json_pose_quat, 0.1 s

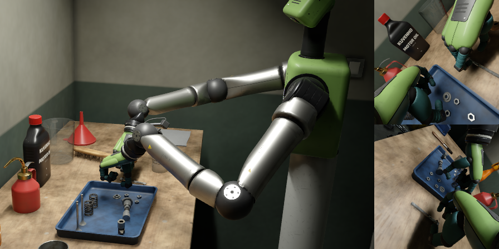R 589 169 29, 10 3 -99, -14 99 1, 18, tips 17 23 107, 17 68 108, 6 44 74, -10 40 66, -22 39 60. L 577 297 45, 3 -1 -100, -98 19 -3, 20, tips 16 -22 106, 17 -71 107, 6 -43 74, -10 -40 66, -21 -39 60. Camera 47 1506 686, 24 -92 -31, -96 -27 5
{"right": {"position": [0.589, 0.169, 0.029], "rotation": [0.051, -0.068, 0.996, 0.010], "gripper": 0.018, "thumb": [0.017, 0.023, 0.107], "index": [0.017, 0.068, 0.108], "middle": [0.006, 0.044, 0.074], "ring": [-0.010, 0.040, 0.066], "little": [-0.022, 0.039, 0.060]}, "left": {"position": [0.577, 0.297, 0.045], "rotation": [0.008, -0.636, 0.772, -0.011], "gripper": 0.020, "thumb": [0.016, -0.022, 0.106], "index": [0.017, -0.071, 0.107], "middle": [0.006, -0.043, 0.074], "ring": [-0.010, -0.040, 0.066], "little": [-0.021, -0.039, 0.060]}}

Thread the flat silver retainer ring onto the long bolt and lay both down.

{"right": {"position": [0.589, 0.170, 0.023], "rotation": [0.051, -0.050, 0.997, 0.009], "gripper": 0.015, "thumb": [0.017, 0.025, 0.106], "index": [0.017, 0.066, 0.107], "middle": [0.006, 0.044, 0.073], "ring": [-0.010, 0.041, 0.066], "little": [-0.021, 0.039, 0.059]}, "left": {"position": [0.575, 0.295, 0.038], "rotation": [0.007, -0.680, 0.733, -0.008], "index": [0.016, -0.071, 0.107], "middle": [0.006, -0.044, 0.074], "ring": [-0.010, -0.040, 0.067], "little": [-0.021, -0.039, 0.059]}}
